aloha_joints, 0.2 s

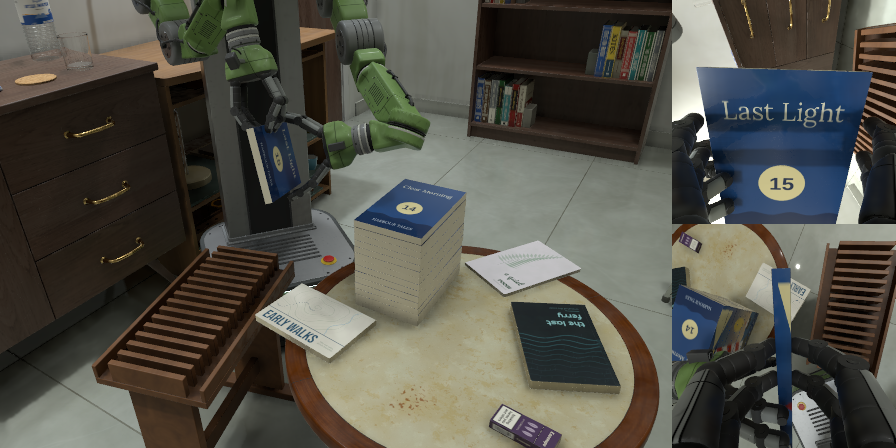R joints -17 -35 77 79 134 127 -91, 473 -81 803, 33 8 -94, -42 -88 -23, 7, tips 18 -12 145, 18 12 146, -18 12 146, -18 -12 146. L joints -2 11 38 26 122 -138 -74, 446 -42 727, -41 -88 -23, 33 9 -94, 126, tips 19 82 142, 18 -82 142, -18 -82 142, -18 82 142. Torso joints 563. Base. Camera 1478 -254 1150, -83 26 -49, 31 95 -4
[-0.039, 0.194, 0.662, 0.450, 2.135, -2.401, -1.295, 1.00, 0.019, 0.082, 0.142, 0.018, -0.082, 0.142, -0.018, -0.082, 0.142, -0.018, 0.082, 0.142, -0.302, -0.613, 1.351, 1.384, 2.338, 2.209, -1.582, 0.06, 0.018, -0.012, 0.145, 0.018, 0.012, 0.146, -0.018, 0.012, 0.146, -0.018, -0.012, 0.146, 0.563, 0.000, 0.000, 0.000]

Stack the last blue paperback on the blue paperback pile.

[-0.039, 0.191, 0.665, 0.453, 2.136, -2.399, -1.295, 1.00, 0.019, 0.070, 0.147, 0.018, -0.069, 0.147, -0.018, -0.070, 0.147, -0.018, 0.069, 0.147, -0.302, -0.614, 1.352, 1.385, 2.338, 2.210, -1.583, 0.00, 0.018, 0.010, 0.133, 0.018, -0.021, 0.126, -0.018, -0.021, 0.126, -0.018, 0.021, 0.126, 0.563, 0.000, 0.000, 0.000]
